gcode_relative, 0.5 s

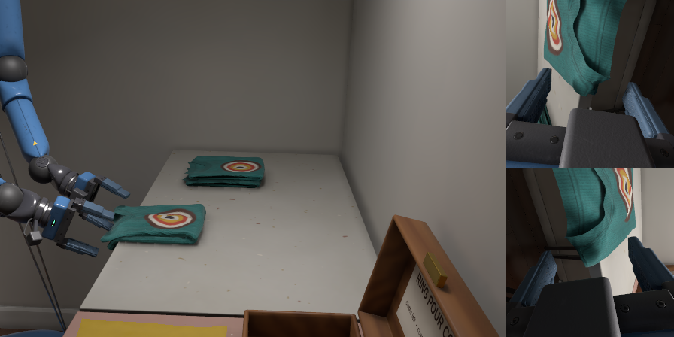R 395 -94 11, 89 17 -42, 43 0 90, 94. L 395 44 11, 89 -17 -42, -43 0 -90, 94. Base. Camera 788 -1250 580, -3 95 -32, 100 4 2

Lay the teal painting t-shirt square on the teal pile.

T1 G91 G1 X5.8 Y0.4 Z-0.5 A-0.1 B-7.6 C0.0 S94.0
T2 G91 G1 X5.6 Y-0.2 Z-0.6 A0.2 B-7.4 C0.0 S93.5
